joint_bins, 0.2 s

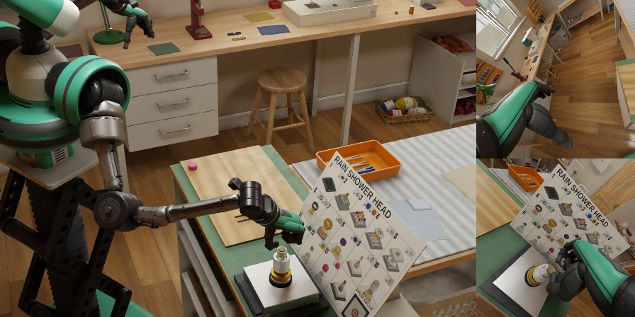R joints -34 32 79 91 65 -79 -37, 124 -713 171, -1 -1 -100, 93 -38 -1, 11, tips 18 28 107, 18 65 108, 7 44 69, -10 41 61, -22 40 56. L joints 77 36 -53 117 54 -108 62, 453 88 404, 0 0 -100, -100 0 0, 96, tips 15 12 123, 21 -106 124, 4 -106 125, -13 -107 122, -28 -104 102. Torso joints 390. Base. Camera -844 -1313 1189, 66 50 -56, 61 -80 0

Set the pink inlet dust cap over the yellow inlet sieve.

126 131 132 131 129 123 132 29 128 128 128 128 128 128 128 128 130 128 128 129 129 128 129 128 128 128 128 128 128 128 255 128 128 128 128 128 128 128 128 128 128 128 128 128 128 128 128 128 128 128
